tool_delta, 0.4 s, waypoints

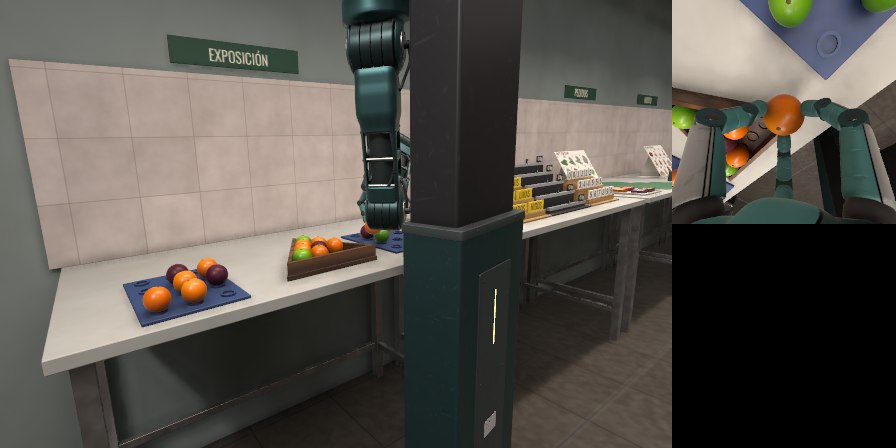R 109 213 1132, -10 99 7, 67 12 -73, 45, tips 0 -31 152, 27 15 152, -26 15 152. Base. Camera 323, -1 19 98, 100 4 0

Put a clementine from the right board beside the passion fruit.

R383485484508487505485t500507498i491494497m511494497 B500500500
